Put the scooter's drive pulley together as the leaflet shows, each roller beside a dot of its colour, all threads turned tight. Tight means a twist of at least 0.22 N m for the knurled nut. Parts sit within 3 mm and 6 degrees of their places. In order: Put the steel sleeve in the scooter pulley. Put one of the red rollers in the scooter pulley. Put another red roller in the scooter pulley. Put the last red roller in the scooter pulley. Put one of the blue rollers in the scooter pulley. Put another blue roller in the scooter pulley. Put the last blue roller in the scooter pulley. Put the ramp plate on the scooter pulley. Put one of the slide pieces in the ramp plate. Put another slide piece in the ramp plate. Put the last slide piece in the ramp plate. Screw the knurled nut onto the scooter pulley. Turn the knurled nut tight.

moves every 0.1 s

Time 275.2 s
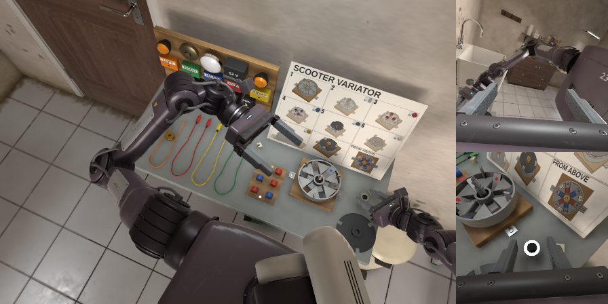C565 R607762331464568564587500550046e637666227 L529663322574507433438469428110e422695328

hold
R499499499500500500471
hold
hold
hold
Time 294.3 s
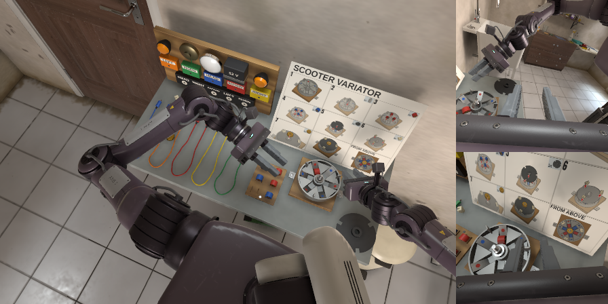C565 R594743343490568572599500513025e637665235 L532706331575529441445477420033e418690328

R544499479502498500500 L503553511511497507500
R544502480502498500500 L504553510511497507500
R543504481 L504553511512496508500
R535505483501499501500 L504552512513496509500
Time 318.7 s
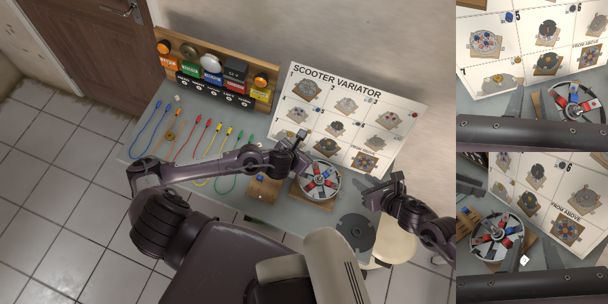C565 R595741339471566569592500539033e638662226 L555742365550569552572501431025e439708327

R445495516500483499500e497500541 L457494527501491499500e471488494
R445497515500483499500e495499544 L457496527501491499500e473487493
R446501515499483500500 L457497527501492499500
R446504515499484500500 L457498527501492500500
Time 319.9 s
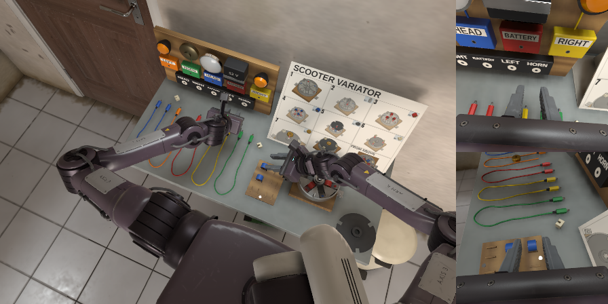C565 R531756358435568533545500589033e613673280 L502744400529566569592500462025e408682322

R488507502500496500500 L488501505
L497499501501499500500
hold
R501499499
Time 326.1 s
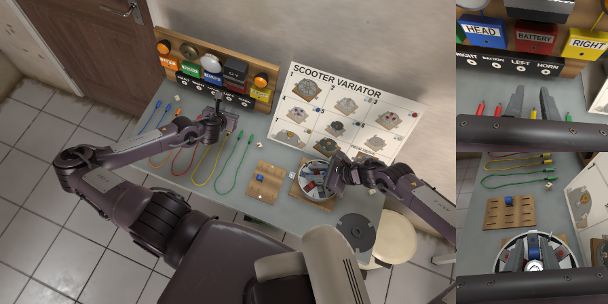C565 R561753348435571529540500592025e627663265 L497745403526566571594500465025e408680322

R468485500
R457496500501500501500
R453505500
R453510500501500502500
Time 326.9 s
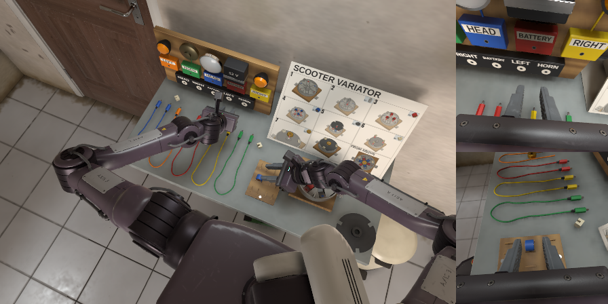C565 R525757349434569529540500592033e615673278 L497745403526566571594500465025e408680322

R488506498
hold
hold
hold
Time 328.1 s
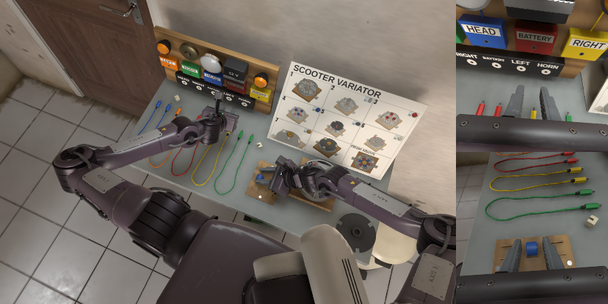C565 R522766350433568530540500592033e611679279 L497745403526566571594500465025e408680322

hold
R501499498500500500480
hold
hold
hold
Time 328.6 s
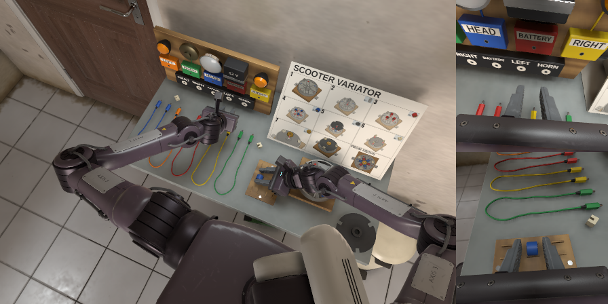C565 R522766349433568529540500592032e611679279 L497745403526566571594500465025e408680322

hold
hold
hold
R503493499500501500495e503494500
R507485498500503500500e508490498
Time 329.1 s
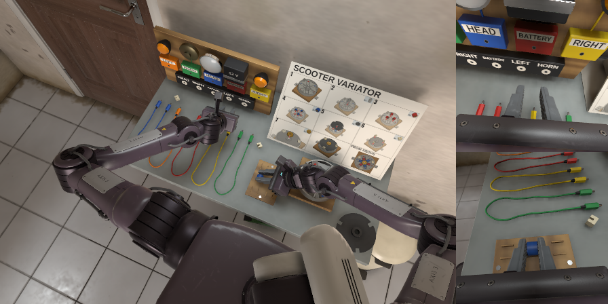C565 R522765350433568530541500591017e611678279 L497745403526566571594500465025e408681322

R515479495500509500500
R523476493500514500500
R528476492500516500500
R529478492500517500500
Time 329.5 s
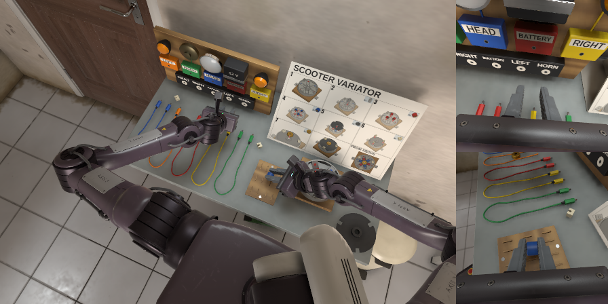C565 R530756348439568540554500584017e621673271 L497745403526565571594500465025e407681322

R528481492499517500500
R528481493499517500500
R528483493500517499500
R529486492500517499500
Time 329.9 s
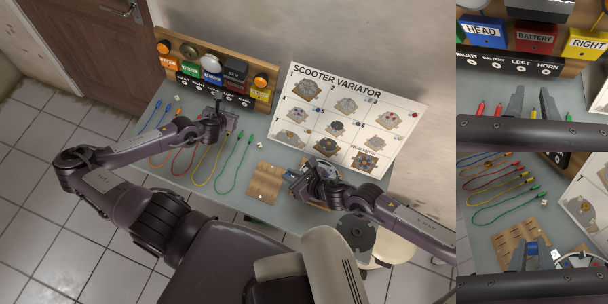C565 R544747344454569555577500564017e629670259 L497745403526566571594500465025e407681322

R529489492500517500500
R529492493499517500500
R529495493499517500500
R529497493500517499500e506496485
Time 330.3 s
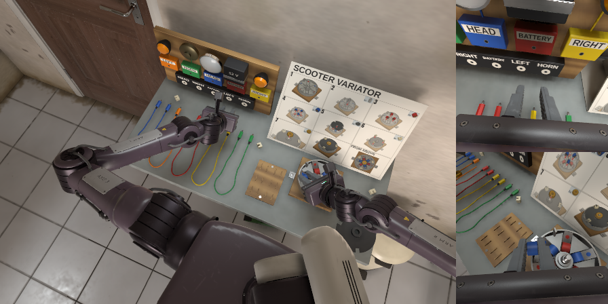C565 R557743341470570565591501542017e633668250 L497745403526565571594500465025e407681322

R528499492500517499500
R528502492500517500500
R525510493499515500500
R521516494500513499500
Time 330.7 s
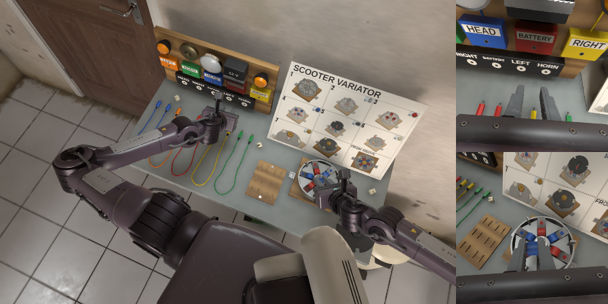C565 R569745339487571570598500518017e635669243 L497745403526565571594500465025e408681322

R513519496500508499500
R505517498
R501509499
R500502499
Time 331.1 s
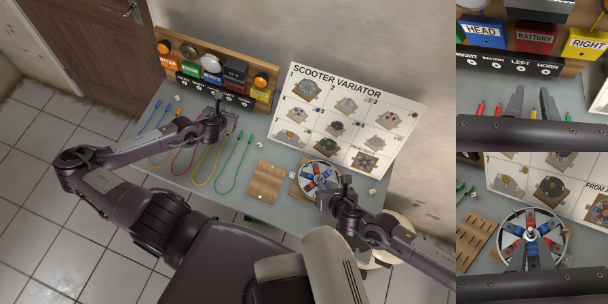C565 R573752338493571570599500511017e634672243 L497745403526566571594500465025e408681322

R500500498
hold
hold
hold
R500505499
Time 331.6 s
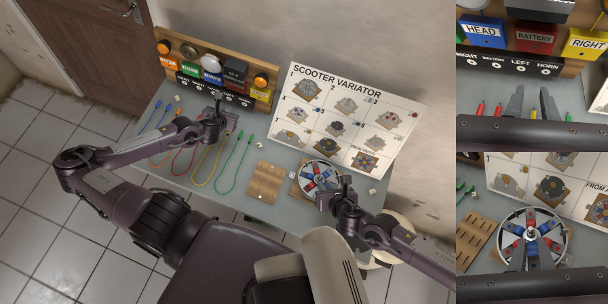C565 R573752338492571570599500511017e634672243 L497745403526566571594500465025e407681322

R500511498
R500513498
R500511499
R500508499
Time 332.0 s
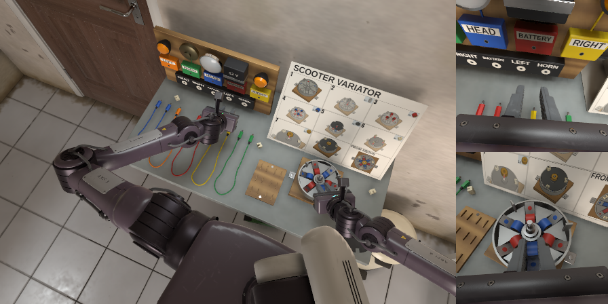C565 R572758338492571570599500511017e633674244 L497745403526566571594500465025e408681322

R500505499500500501510
R500503498500500500508
hold
R500499499
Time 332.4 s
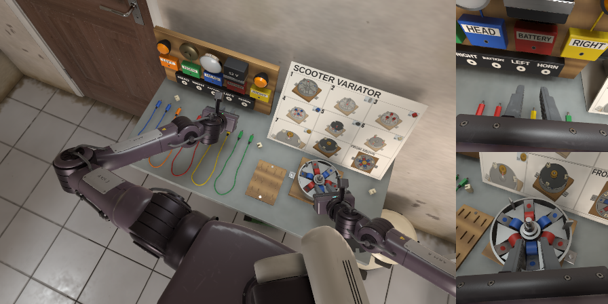C565 R573759338493571570599500511027e633675244 L497745403526566571594500465025e408681322

R499499499
hold
hold
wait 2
R500491498
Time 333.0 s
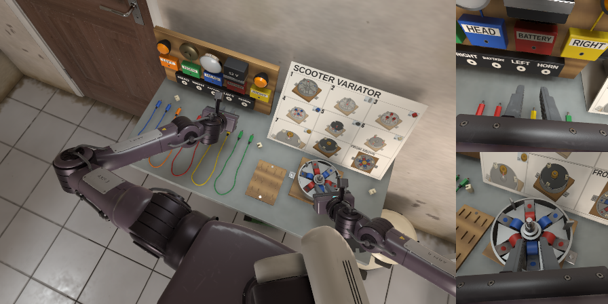C565 R573759338492571570599500511025e633675244 L497745403526566571594500465025e407681322

R502482497
R507477491501498501500
R514477482501494501525
R522487471501490500500
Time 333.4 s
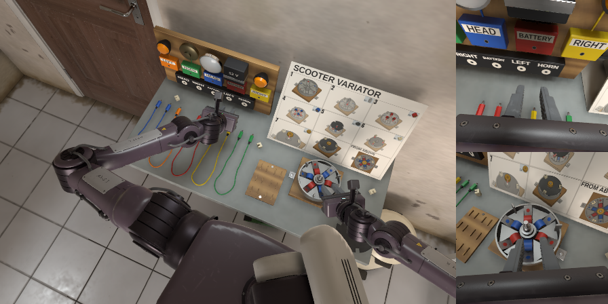C565 R577749332487570570598500517025e636670236 L497745403526566571594500465025e407681322

R528500463501487500500e505482452
R531510461501487500500
R531517461501487501500
R530522461501487501500
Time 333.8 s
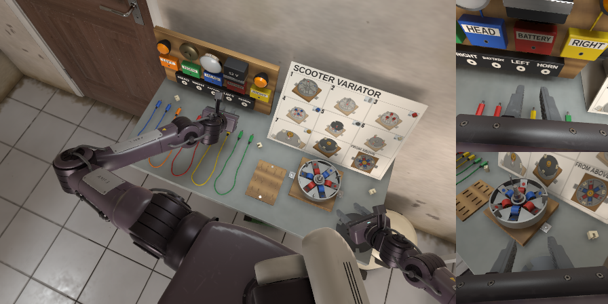C565 R590755315473569567593500537050e637663215 L497745403526565571594500465025e408681322

R528522463501487500500
R522519470501489500500
R515515479501493501500
R508508489500497500500
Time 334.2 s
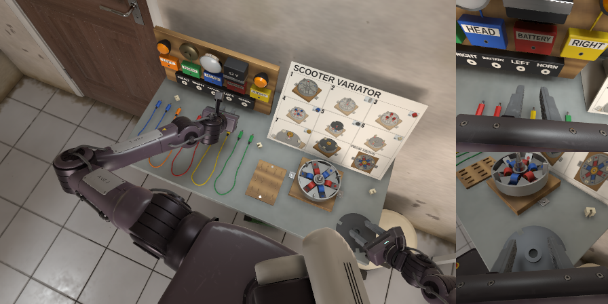C565 R599763304464568564587500549050e635662206 L497745403526565571594500465025e408681322

R502502496500499500500
R499499500
hold
hold
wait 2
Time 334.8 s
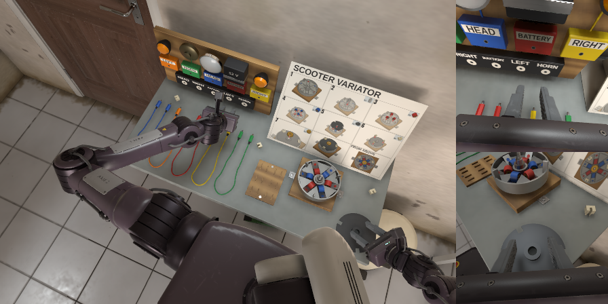C565 R599763304464568564587500549050e635662205 L497745403526565571594500465025e408681322

R499500500
hold
hold
hold
R499504499
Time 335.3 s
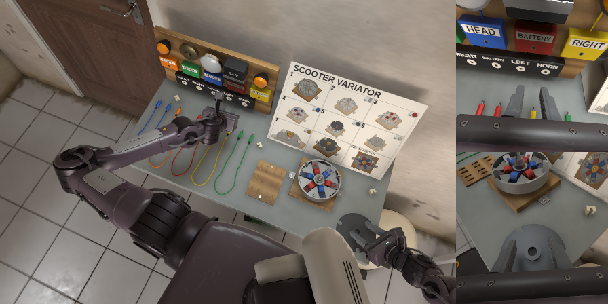C565 R599763304464568564587500549050e635662206 L497745403526565571594500465025e408681322

R498509499
R499512499
R500512500
R499510499
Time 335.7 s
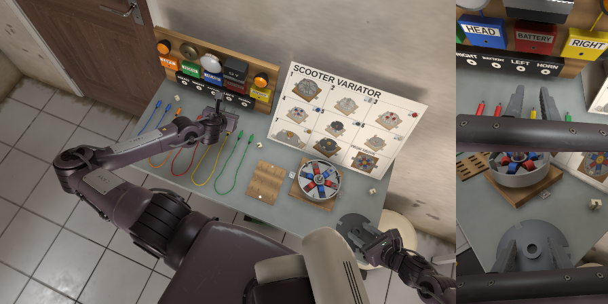C565 R599768304463568564587500550050e635664209 L497745403526566571594500465025e408681322

R499506499
hold
R500500499
R500500499500500499474
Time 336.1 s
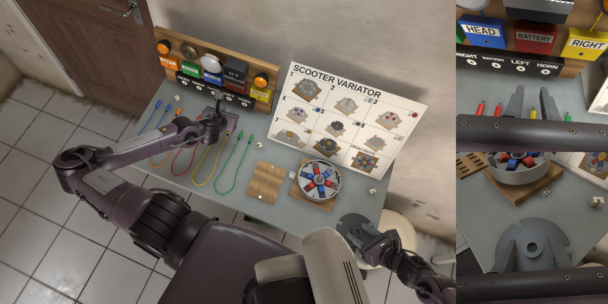C565 R599769304464568564587500549050e635665210 L497745403526565571594500465025e408681322

hold
hold
hold
hold
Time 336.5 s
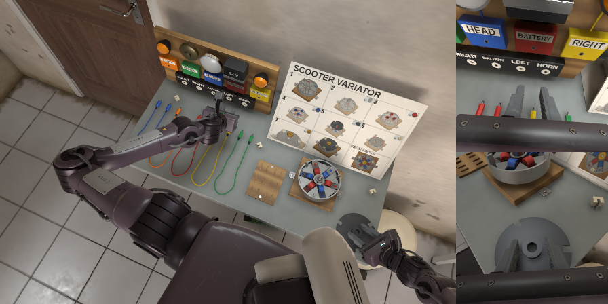C565 R599770304464568564587499549035e635665210 L497745403526565571594500465025e408681322

hold
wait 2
R499498500
R498490501
R496480505500501500500
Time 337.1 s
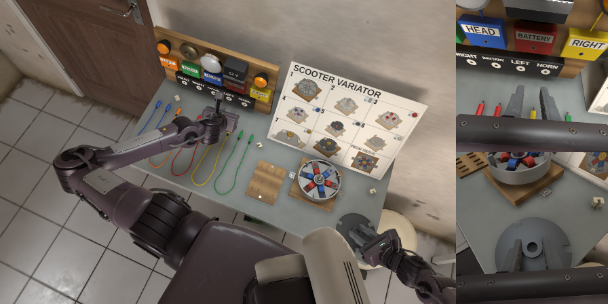C565 R599768304464568564587500549031e635665209 L497745403526566571594500465025e408681322

R492469512500503500500
R487461519500505500500
R483459523500505500500e502492504
R481462526501506500500e504492513
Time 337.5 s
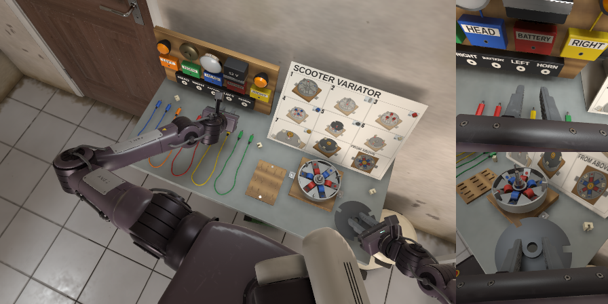C565 R594753312468569565590500544031e635661208 L497745403526565571594500465025e408681322

R479469531501507500500e505498524
R476476535500508501500
R474484537500509501500
R473491539501509500500
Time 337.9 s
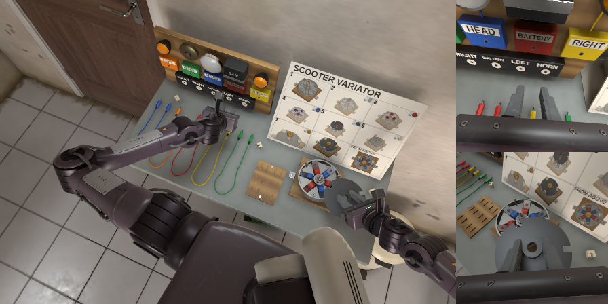C565 R583743327476568569595500532031e638662222 L497745403526566571594500465025e408681322

R473499538501509500500
R474504537500509500500
R480507527500507500500
R487507517501504500500
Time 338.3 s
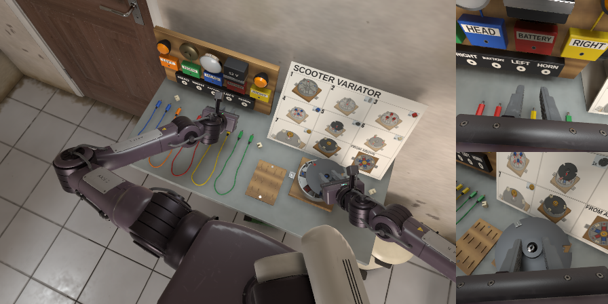C565 R573744344485569571598500520031e635667244 L497745403526566571594500465025e408681322

R495506506501502500500
R500503500 L500498498500500500500
R501504497e499498504
R501506498e499499504
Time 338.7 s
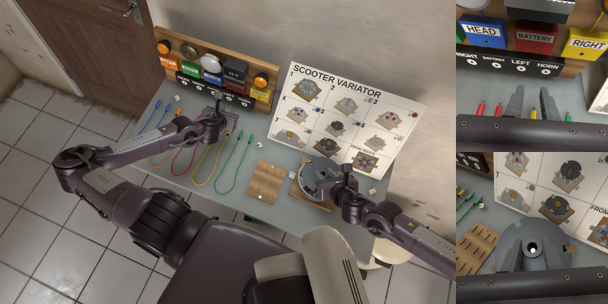C565 R571747345487568572598500518031e634669247 L497745403526566571594500465025e407680322

R500507499e498504503
R500507498
R500504498
hold
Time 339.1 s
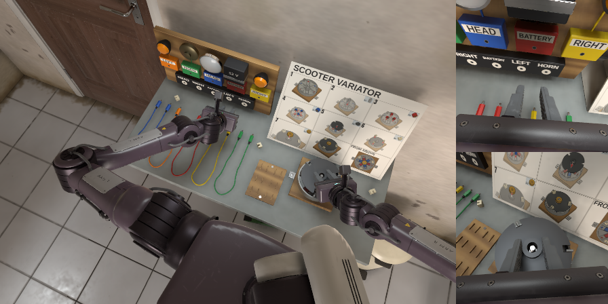C565 R571750346487568572598500518031e633670248 L497745403526566571594500465025e407681322

hold
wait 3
R501498498
hold
hold
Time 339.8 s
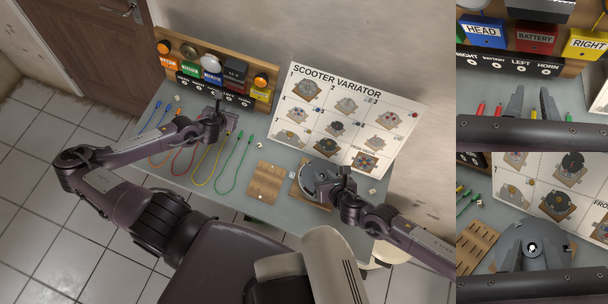C565 R571750345487568572598500518031e633670248 L497745403526566571594500465025e407681322

hold
R500500499
R500501499500501500500
R500504499
R500506499
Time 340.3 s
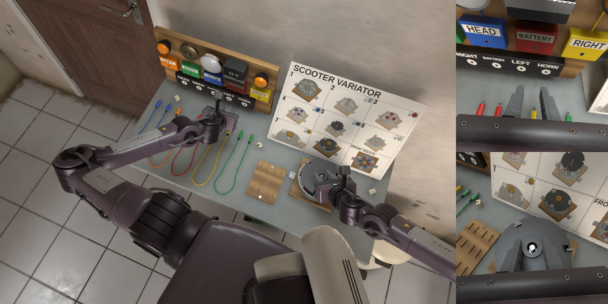C565 R571751346487568572598500517031e633671248 L497745403526566571594500465025e407681322

R500507498
R500505498
R500502498
hold
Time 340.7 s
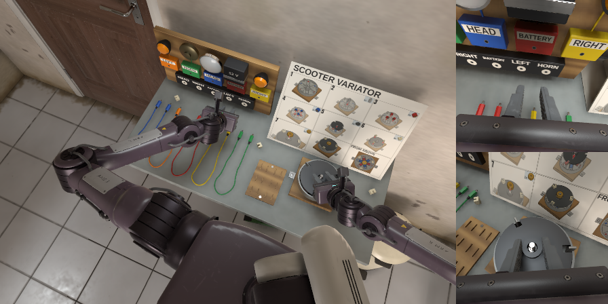C565 R571754346487568572598500517031e633672249 L497745403526566571594500465025e407681322

hold
R501499499500500500512
hold
R500499499
hold
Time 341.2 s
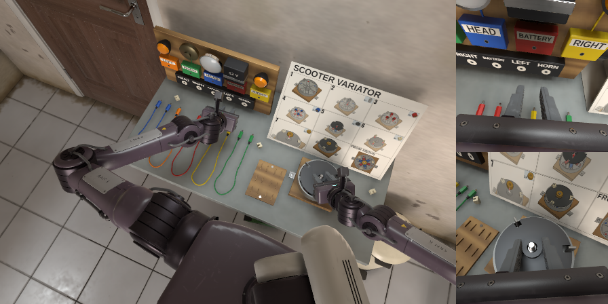C565 R571754346487568572598500517037e633672249 L497745403526566571594500465025e407681322

hold
hold
R501499498
R501492498
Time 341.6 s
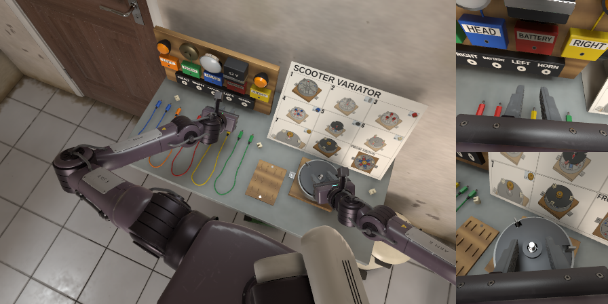C565 R571754345487568572598500517043e633672249 L497745403526566571594500465025e407681322

R502485498
R510480497498499499500
R519479496494498498491
R531486494489498498500
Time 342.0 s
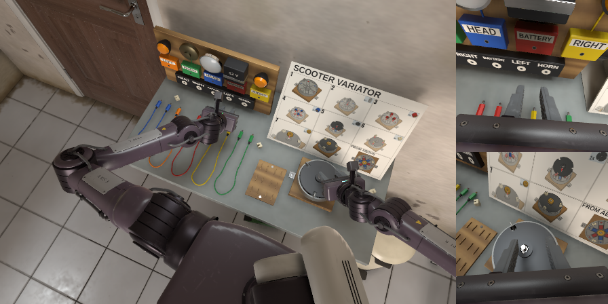C565 R577745344487573567598499519043e635667246 L497745403526566571594500465025e407681322

R539496492486497497500
R544505491485496496500
R544511491484496496500e500487506
R544516491484497496500e498489512
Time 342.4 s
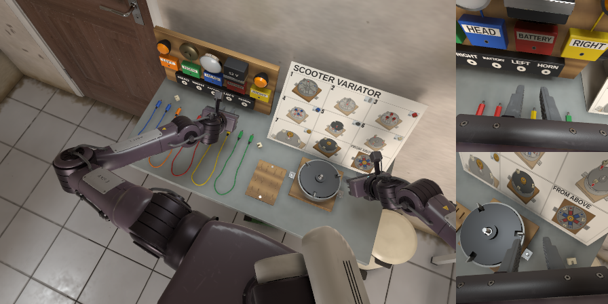C565 R597748341489587548597499525034e636660245 L497745403526566571594500465025e408681322

R542520492485497496500
R540524492486497496500
R538525492487497497500
R530521493489497497500
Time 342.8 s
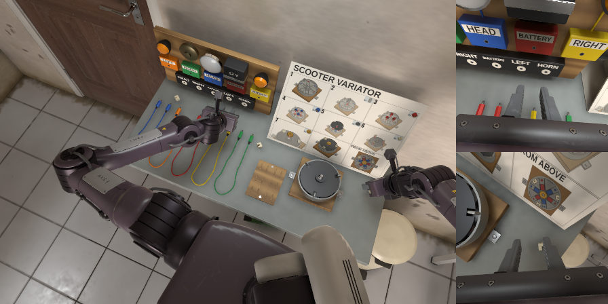C565 R614759338491596528596500529034e634659252 L497745403526566571594500465025e407681322

R521515495493498498500
R511508496497499499500
R503502497499500499500 L500499498
R500499499
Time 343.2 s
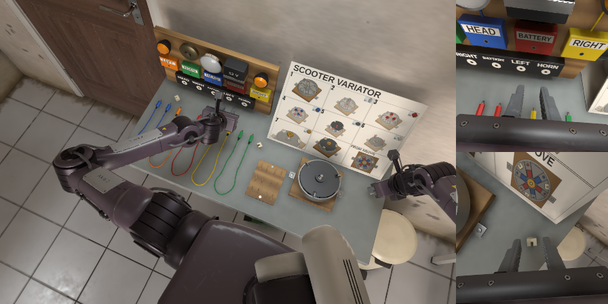C565 R618762337492597523595500531034e633660255 L497745403526566571594500465025e407680322

hold
hold
R499504499
R499509499
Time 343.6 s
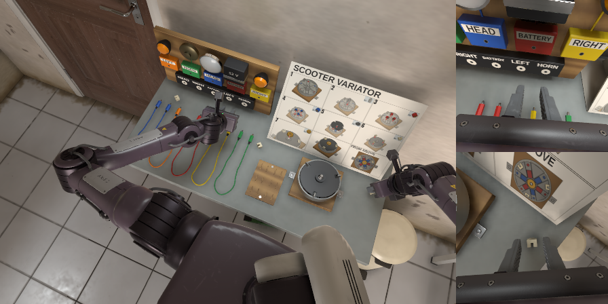C565 R618764337493597523595500531034e632660256 L497745403526566571594500465025e407681322

R500512498
R500512498
R500510499
R500506499
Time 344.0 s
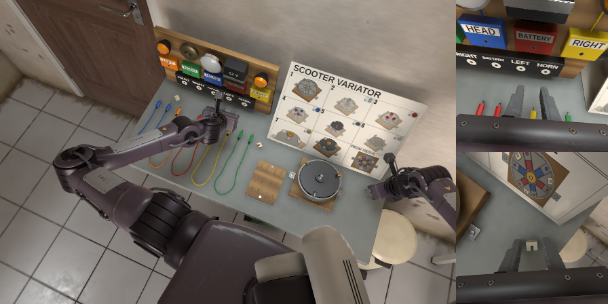C565 R618769337493597523595500531034e631663257 L497745403526566571594500465025e407681322

hold
hold
R500499499500501500478
hold
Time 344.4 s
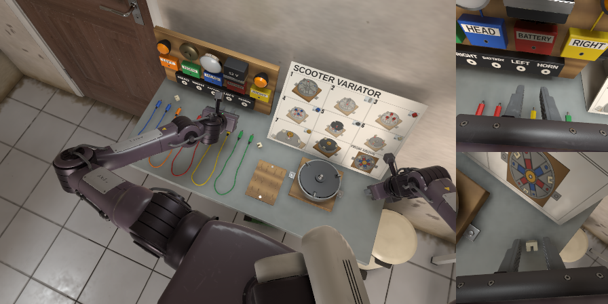C565 R618769337493597523595500530034e631663257 L497745403526566571594500465025e407681322

hold
hold
hold
hold
hold
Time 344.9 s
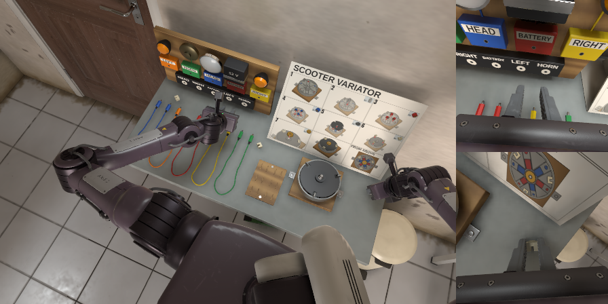C565 R618769337493597523595500530017e631663257 L497745403526566571594500465025e407681322

R498493499500498500500
R496487500500496500500
R492484501500490500500
R487483502500484500500
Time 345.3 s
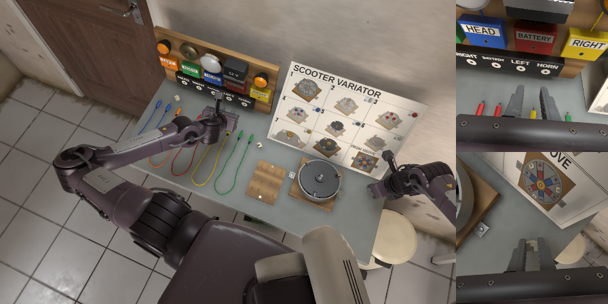C565 R615764338490597522591500541017e632661257 L497745403526566571594500465025e407681322

R484484502500482500500
R484485503500481500500
R484485503500481500500
R484486503500482500500e494488513
